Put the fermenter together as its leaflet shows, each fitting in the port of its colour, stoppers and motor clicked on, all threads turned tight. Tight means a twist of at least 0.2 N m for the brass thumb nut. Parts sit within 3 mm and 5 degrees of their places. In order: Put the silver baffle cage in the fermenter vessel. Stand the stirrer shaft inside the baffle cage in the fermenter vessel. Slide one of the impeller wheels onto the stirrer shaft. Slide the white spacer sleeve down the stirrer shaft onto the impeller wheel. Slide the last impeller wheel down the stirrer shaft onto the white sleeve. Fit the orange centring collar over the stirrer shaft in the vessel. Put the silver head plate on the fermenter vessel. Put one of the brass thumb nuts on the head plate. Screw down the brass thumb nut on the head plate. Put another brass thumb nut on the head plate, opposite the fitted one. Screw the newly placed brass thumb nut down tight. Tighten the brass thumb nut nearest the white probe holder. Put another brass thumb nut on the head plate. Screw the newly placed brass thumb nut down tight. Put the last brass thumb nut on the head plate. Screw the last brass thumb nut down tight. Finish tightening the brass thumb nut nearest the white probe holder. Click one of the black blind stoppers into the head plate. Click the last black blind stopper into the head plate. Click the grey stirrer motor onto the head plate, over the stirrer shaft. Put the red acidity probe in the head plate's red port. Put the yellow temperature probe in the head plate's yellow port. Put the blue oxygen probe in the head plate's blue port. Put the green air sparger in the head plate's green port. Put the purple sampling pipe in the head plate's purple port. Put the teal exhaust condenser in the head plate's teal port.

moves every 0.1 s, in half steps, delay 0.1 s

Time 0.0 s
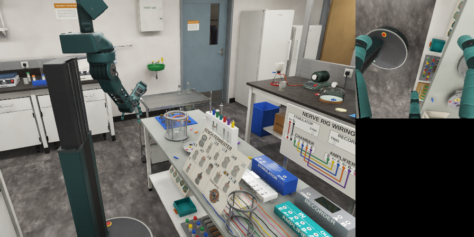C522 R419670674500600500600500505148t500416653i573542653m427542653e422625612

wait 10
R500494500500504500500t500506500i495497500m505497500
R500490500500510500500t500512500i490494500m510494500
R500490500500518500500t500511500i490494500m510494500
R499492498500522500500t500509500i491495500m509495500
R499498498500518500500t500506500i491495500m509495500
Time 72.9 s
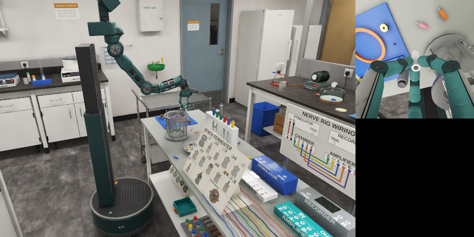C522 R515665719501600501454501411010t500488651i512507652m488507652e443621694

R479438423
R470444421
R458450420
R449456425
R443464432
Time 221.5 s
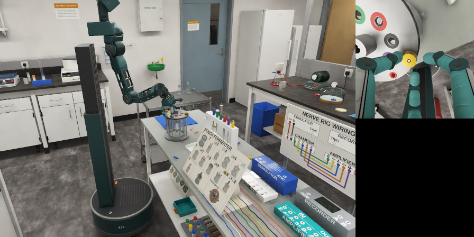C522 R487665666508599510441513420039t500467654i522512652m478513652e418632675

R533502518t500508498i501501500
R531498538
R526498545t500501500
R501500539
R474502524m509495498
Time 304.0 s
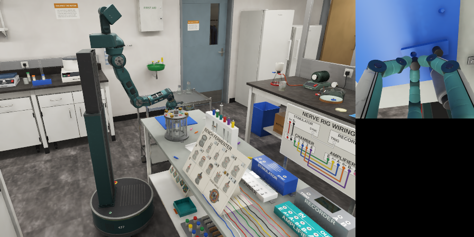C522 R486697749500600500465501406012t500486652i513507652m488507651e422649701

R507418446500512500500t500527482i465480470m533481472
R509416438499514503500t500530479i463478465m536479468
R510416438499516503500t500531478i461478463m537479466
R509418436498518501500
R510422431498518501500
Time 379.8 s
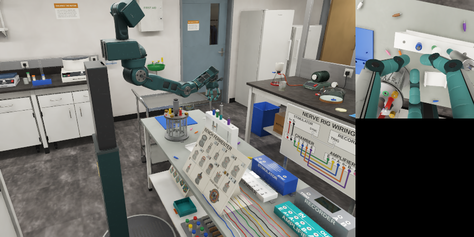C522 R563640687511598518506517402022t500481653i517510653m483510653e508603620

B510500500
hold
hold
hold
hold
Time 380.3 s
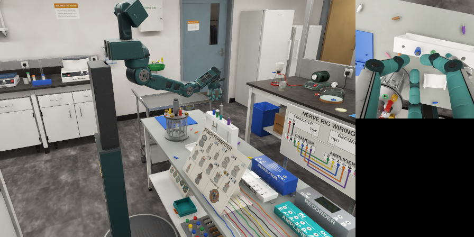C522 R566640688511598517506517402022t500481653i517510653m483510653e510603621

hold
hold
hold
hold
hold
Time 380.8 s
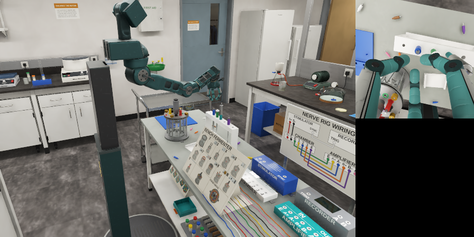C522 R566640688511598517506517402022t500481653i517510653m483510653e510603621

hold
hold
R502512499
R503530501
R503550501
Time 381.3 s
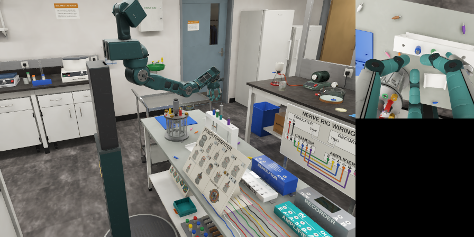C522 R566643688511598518506517402022t500481653i517510653m483510653e510604620

R502562499
R502556499
R500538500
R500518500
hold
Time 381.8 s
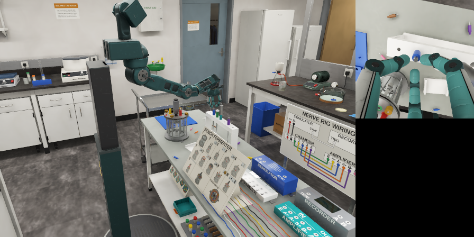C522 R566654688511598517506517402022t500481653i517510653m483510653e509606620

hold
hold
R500508500t500496500i503502500m497502500
R500518500
R500530500
R500538500
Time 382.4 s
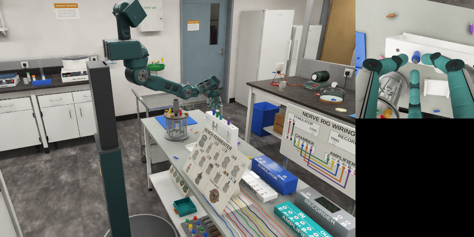C522 R566658688511598518506517402028t500477653i519511653m481511653e509607619

R500534500
R500524500
hold
R500502500
R500500500
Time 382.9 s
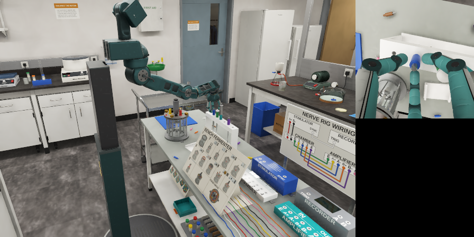C522 R566663688511598518506517402029t500477653i520511653m480511653e509607619

hold
Rt500504500i497498500m503498500
Rt500506500i495497500m505497500
Rt500506500
Rt500506500i494497500m505497500
Rt500506500i494497500m505497500
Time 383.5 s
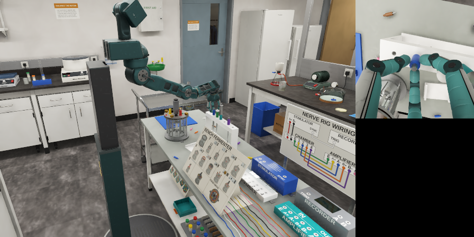C522 R566663688511598518506517402018t500483653i515509653m485509653e509606620

Rt500501499i498499499m505497499
Rt500506497i493496496m507496496
Rt500514492i482490489m517490489
Rt500520489i475486483m523487484
Rt500516492i480488487m519489488
R500496500
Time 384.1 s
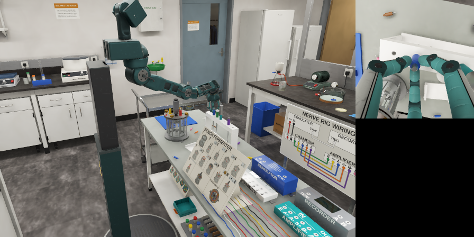C522 R566663688511598517506517402013t500485652i513508653m488507652e509606620

R500478500
R500456500t500516492i480488487m519489488
R502426499
R502404499t500518490i478487485m521488486
R500390500t500520489i475485483m523487484
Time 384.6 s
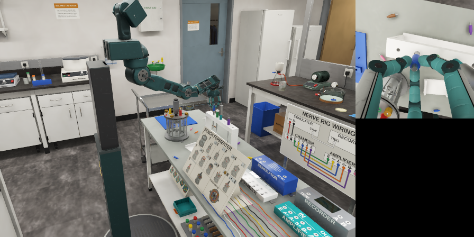C522 R567649688511598518506517402013t500485652i513508653m488507652e510605620

R500390500t500521488i473484481m525486482
R500394500i474484481
R500404500
R495426503i474484481
R483450506
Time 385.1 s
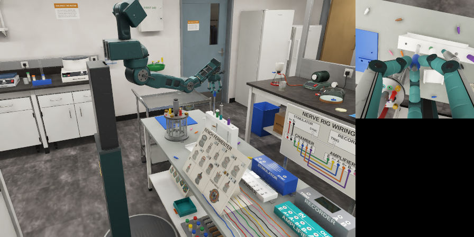C522 R566624688511598518506517402013t500486652i513508652m488507652e513595622

R453472518
R425484529
R404490532499500503500
R397490531497498504500
R396490527
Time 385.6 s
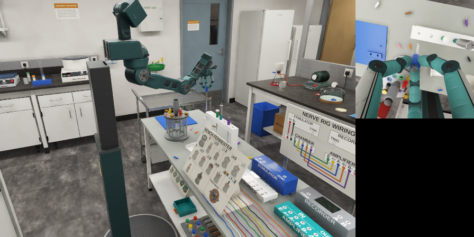C522 R547619695510598517506517402013t500486652i513508652m488507652e504602628

R394490524
R394490519498498501500
R393488517
R393488513496498502500
R393488508
